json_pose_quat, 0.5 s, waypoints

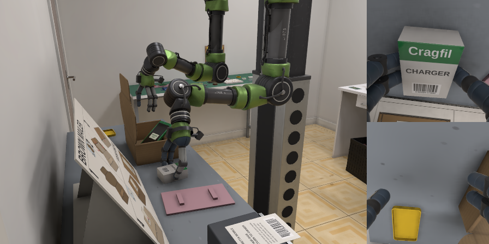R 447 -173 1043, 14 4 -99, -30 95 0, 87, tips 0 -53 146, 12 52 146, -12 52 147. L 473 279 956, 26 2 -96, -9 100 0, 49, tips 0 33 145, 12 -33 146, -12 -33 146. Base. Camera 699 1040 1376, -32 -89 -32, -94 34 -4
{"right": {"position": [0.447, -0.173, 1.043], "rotation": [0.073, -0.153, 0.986, 0.010], "gripper": 0.087, "thumb": [0.000, -0.053, 0.146], "index": [0.012, 0.052, 0.146], "middle": [-0.012, 0.052, 0.147]}, "left": {"position": [0.473, 0.279, 0.956], "rotation": [0.132, -0.047, 0.990, 0.004], "gripper": 0.049, "thumb": [0.000, 0.033, 0.145], "index": [0.012, -0.033, 0.146], "middle": [-0.012, -0.033, 0.146]}, "base": [0.000, 0.000, 0.000]}

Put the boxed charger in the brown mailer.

{"right": {"position": [0.446, -0.173, 1.056], "rotation": [0.071, -0.153, 0.986, 0.012], "gripper": 0.088, "thumb": [0.000, -0.053, 0.145]}, "left": {"position": [0.474, 0.278, 0.968], "gripper": 0.034, "thumb": [0.000, 0.009, 0.138], "index": [0.012, -0.013, 0.142], "middle": [-0.012, -0.013, 0.142]}}
